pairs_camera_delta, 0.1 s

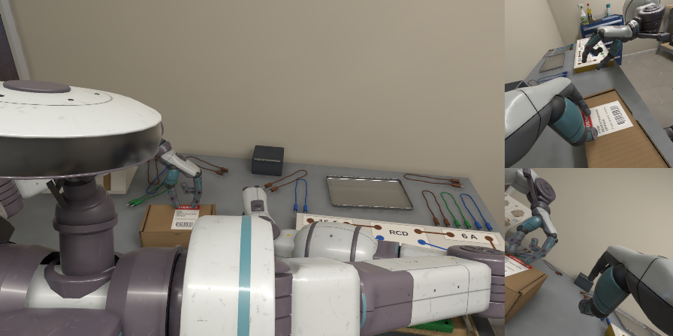R -7 121 1180, -6 23 97, -1 -97 23, 30, tips 21 23 153, 22 93 155, 9 55 93. L -212 108 1250, -4 97 23, -99 -1 -10, 16, tips 21 -32 153, 23 -84 155, 9 -54 93. Base. Camera 1711, 3 -85 -53

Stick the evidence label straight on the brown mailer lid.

R: position x=-1 y=+0 z=+0 rotation rx=+0.0 ry=+0.1 rz=+0.0 grip=+1 thumb thumb_x=+0 thumb_y=+0 thumb_z=+0 index index_x=+0 index_y=+0 index_z=+0 middle middle_x=+0 middle_y=+0 middle_z=+0 | L: position x=+1 y=+3 z=-16 rotation rx=+1.8 ry=-0.2 rz=+0.3 grip=+1 thumb thumb_x=+0 thumb_y=+0 thumb_z=+0 index index_x=+0 index_y=+0 index_z=+0 middle middle_x=+0 middle_y=+0 middle_z=+0 | base forward=+0 left=+0 turn_left=+0.0
